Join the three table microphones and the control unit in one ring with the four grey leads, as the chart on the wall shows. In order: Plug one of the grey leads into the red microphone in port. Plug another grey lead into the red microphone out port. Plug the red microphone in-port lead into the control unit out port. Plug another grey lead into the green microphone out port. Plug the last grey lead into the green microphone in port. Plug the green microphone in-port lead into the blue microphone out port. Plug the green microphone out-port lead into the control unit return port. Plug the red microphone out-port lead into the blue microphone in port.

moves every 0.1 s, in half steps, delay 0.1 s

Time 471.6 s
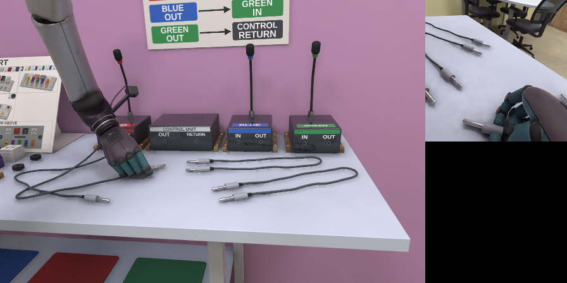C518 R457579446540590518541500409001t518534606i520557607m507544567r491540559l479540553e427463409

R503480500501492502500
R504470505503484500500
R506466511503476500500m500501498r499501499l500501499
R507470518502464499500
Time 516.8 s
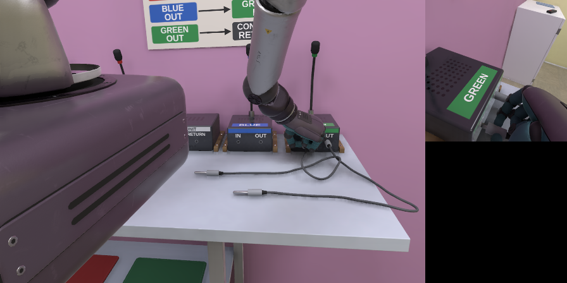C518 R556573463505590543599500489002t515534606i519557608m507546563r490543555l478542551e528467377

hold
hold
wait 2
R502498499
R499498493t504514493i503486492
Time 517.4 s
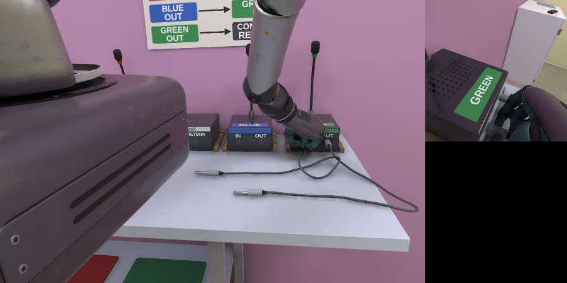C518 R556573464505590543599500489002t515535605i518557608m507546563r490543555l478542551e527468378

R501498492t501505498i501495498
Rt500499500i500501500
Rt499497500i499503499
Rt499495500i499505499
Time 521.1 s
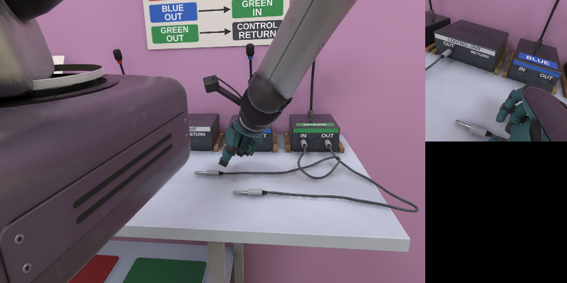C518 R503569434457590507516500599012t518528606i518566608m507544574r490540566l479539560e546460345

hold
R490510503500498500500
R482522510
R475532513
R476534512500498500500
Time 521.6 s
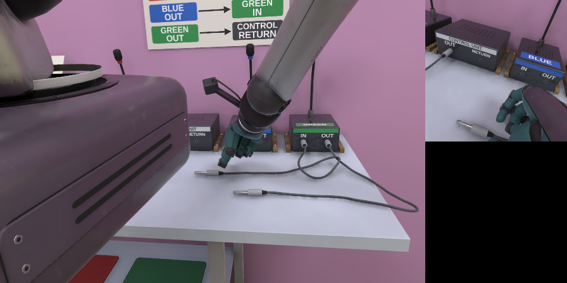C518 R502570434457590507515500599012t518528606i518566608m507544574r490540566l479539559e546462346

R482532510
R485530504
R491526502
R493520501
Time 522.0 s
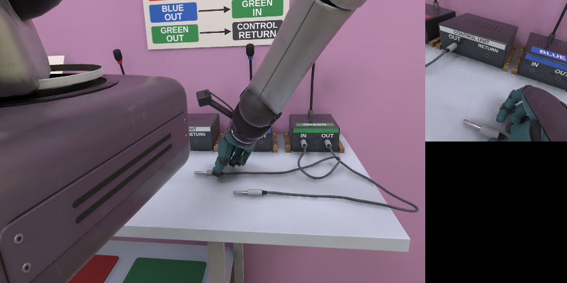C518 R498576436457590506514500599012t518528606i518566608m507544574r490540566l479539559e545467350

R494514499
R496508498
hold
hold
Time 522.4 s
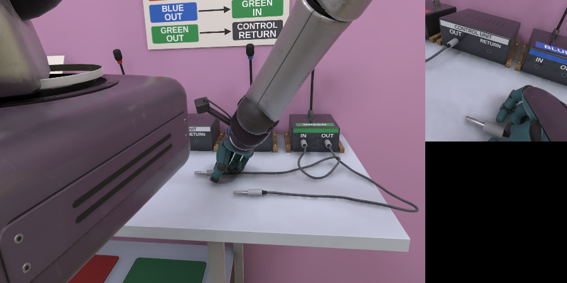C518 R497579436457590506514500599012t518528606i518566608m507544574r490540566l479539560e545470351

Rt500505500i500495500
hold
hold
Ri501495500
hold
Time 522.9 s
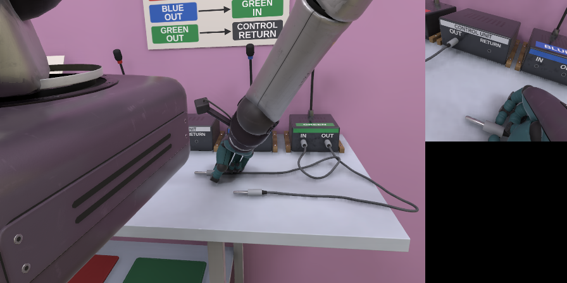C518 R497579436457590506514500599006t518532606i518562608m507544574r490540566l479539559e545470351

Rt499501500i500495500
Rt500501499i500498499
Rt501508496i502491495m500500498r500500498l500500498
Rt502516492i503485491m500500497r500500497
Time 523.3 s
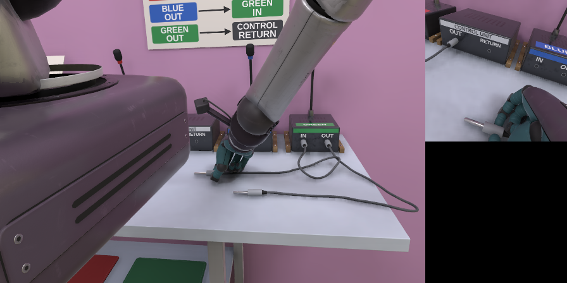C518 R497579436457590506514500599004t518533606i518558608m507544574r490540566l479539559e545470351

Rt501513494i502487493l501500497
Rt501508497i501492497m500500497r500500497
Ri499493497m500500497r500500497l501500498
Rt501509496i497492496m500500497l500500498
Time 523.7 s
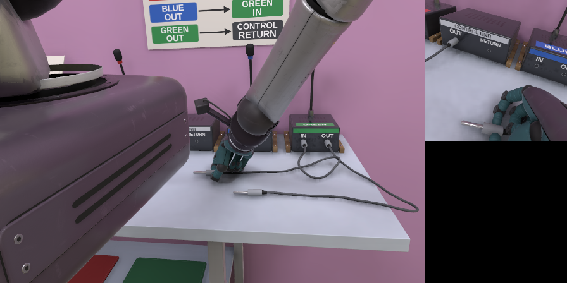C518 R497579436457590506514500599001t518534606i523557607m507544570r490540563l479540557e545470351

Rt501511494i500489494m500500497r500500497l500500498
Rt501509496i502491496m500500497l500500498
Rt501511495i502489495m500500497r500501497l500501498
R499498498t502514493i503487493m500500497l500501498
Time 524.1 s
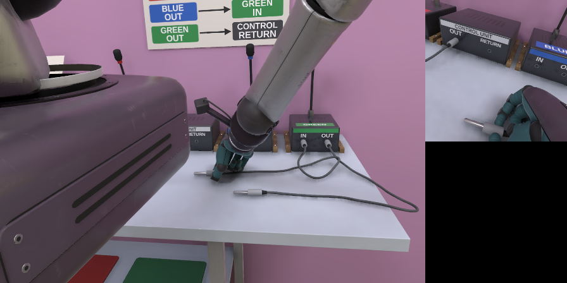C518 R497579436457590506514500599001t518534606i519557607m507544567r490540559l479540554e545470351

R499488498502504499500t502516491i502485491l500501498
R498476501502510499500t502517490i504484490m500501498r499501498
R498468501503520497500t502514493i503487493l500501498
R499466506503530495500t501509496i502492496m500501498
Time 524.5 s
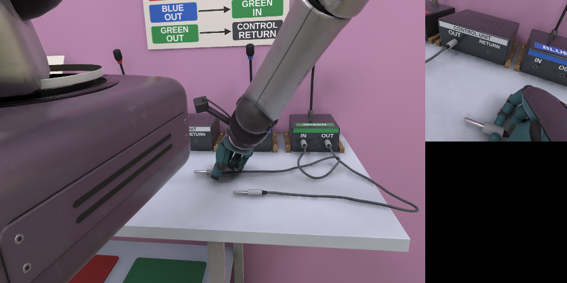C518 R497578436457590507517500599001t518534606i519557607m507544563r490541557l479541552e544468352

R502472506504542492500t501508496r500501499l500501499e461434550
R508474509504554492500r500502499
R513480510501562492500t501511494i501490494m500500501
R519484510501568492500t501512493i501488493r500501500
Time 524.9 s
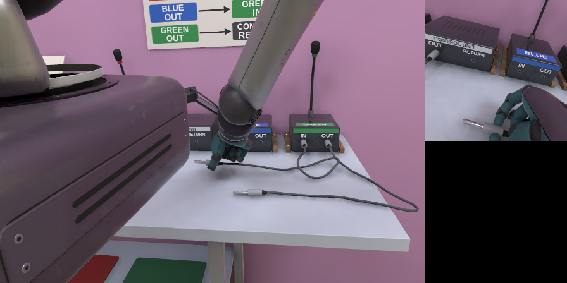C518 R498573438463591518538497592002t518534606i520557608m507545562r490542556l478542551e539457359

R523488512501570494500t501514492i502487492
R527492514501572494500t502516491i503485491e451490560
R534494516502572496500t503518490i502484489
R538496518502572499500t503518489i503483489
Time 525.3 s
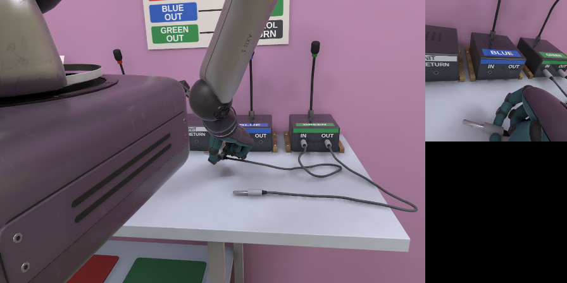C518 R503571441476592532572495569002t517534606i519557608m507545563r490543556l478542550e529451370

R544498519501572502500
R548500520503572503500
R553500524503570503500
R557502526504568505500
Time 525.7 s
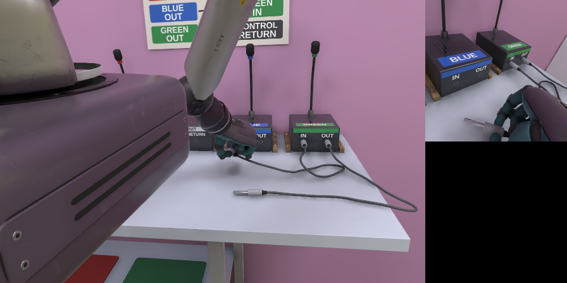C518 R511570445492592539594494533001t517534606i519557608m507545563r490543556l478542550e524453377

R559504524505560506500e497534515
R557504526506552508500t502516491i503485491
R548508528505538506500t502512494i502489494m500500499
R540510530504528505500t501508496i501492496r500500499
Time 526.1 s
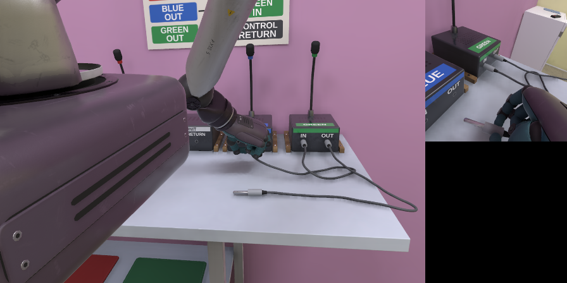C518 R521571450504590543600498496001t517534606i519557608m507545563r490543556l478542550e522458380

R522510521
hold
hold
hold
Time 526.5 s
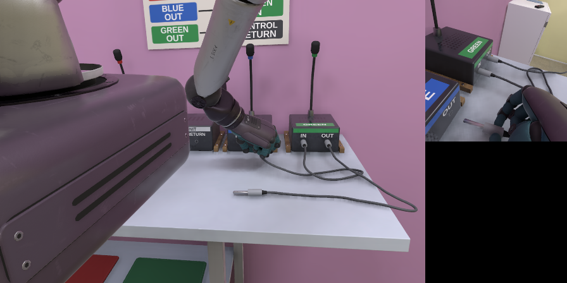C518 R526573454507590543599500484002t517534606i518557608m507545562r490543555l478542550e522462382

R504500505
R507504512
R510506518
R508504519
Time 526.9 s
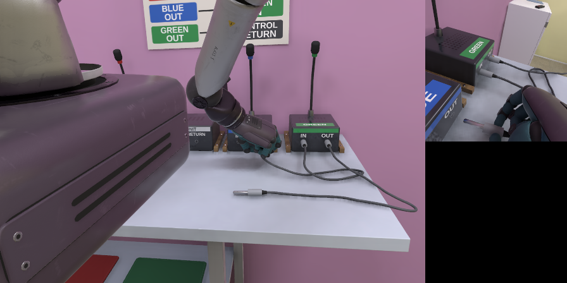C518 R527573455507590543599500484002t517534606i518557608m507545562r490543555l478542550e522462382

R507500518
R505498516
R504500515
R501500514500502500500
